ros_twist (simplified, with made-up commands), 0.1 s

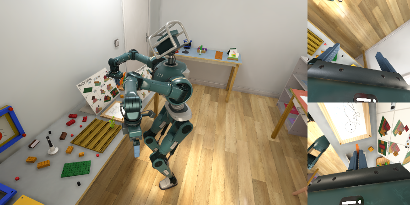R 380 -303 229, -11 -13 -99, 80 -60 -1, 5. L 390 546 364, 0 0 -100, 0 100 0, 110. Base. Camera 470 1082 932, -24 -80 -55, -96 27 3

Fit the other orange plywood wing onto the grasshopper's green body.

right_twist: {linear: {x: -0.063, y: -0.235, z: 0.001}, angular: {x: -0.18, y: 0.17, z: -0.09}}
right_gripper: {position: 0.000}
left_twist: {linear: {x: 0.000, y: 0.000, z: 0.000}, angular: {x: 0.00, y: 0.00, z: 0.00}}
left_gripper: {position: 0.110}
cmd_vel: {linear: {x: 0.000, y: 0.000}, angular: {z: 0.00}}
